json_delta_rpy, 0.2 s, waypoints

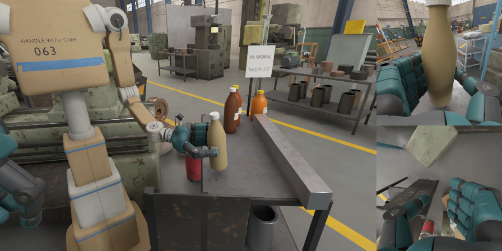R 714 -147 259, 5 11 -99, -53 -84 -12, 46, tips 0 -38 180, 43 34 184, 14 34 184, -14 34 184, -43 34 184. L 540 436 126, 79 61 -7, 60 -79 -10, 63, tips 0 46 180, 43 -43 183, 14 -43 183, -14 -43 183, -43 -43 183. Camera 1091 -8 539, -78 47 -42, 52 85 -2

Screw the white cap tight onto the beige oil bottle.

{"right": {"position": {"x": -0.2, "y": -0.2, "z": 0.0}, "grip": 0.30, "thumb": {"thumb_x": 0.0, "thumb_y": -0.2, "thumb_z": -0.1}, "index": {"index_x": 0.0, "index_y": -0.3, "index_z": -0.1}, "middle": {"middle_x": 0.0, "middle_y": 0.7, "middle_z": -0.1}, "ring": {"ring_x": 0.0, "ring_y": 0.2, "ring_z": 0.0}, "little": {"little_x": 0.0, "little_y": -0.3, "little_z": -0.1}}, "left": {"position": {"x": -21.5, "y": 37.8, "z": -2.0}, "rotation": {"roll": 0.0, "pitch": -0.9, "yaw": 9.0}, "grip": 0.31, "thumb": {"thumb_x": 0.0, "thumb_y": -20.3, "thumb_z": -4.1}, "index": {"index_x": 0.0, "index_y": 8.9, "index_z": -1.8}, "middle": {"middle_x": 0.0, "middle_y": 8.9, "middle_z": -0.9}, "ring": {"ring_x": 0.0, "ring_y": 9.0, "ring_z": -0.9}, "little": {"little_x": 0.0, "little_y": 8.9, "little_z": -1.8}}}
